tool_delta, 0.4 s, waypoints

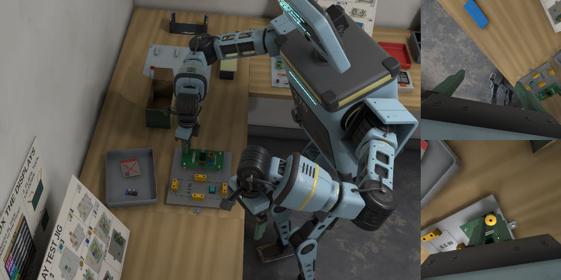R -20 1381 1331, 0 100 0, 31 0 95, 24. L 144 1124 831, 0 100 0, -53 0 85, 110. Base. Camera 1430, 3 71 70, 100 -5 0

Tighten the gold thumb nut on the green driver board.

R499501500500499526476 L500500500 B500500500
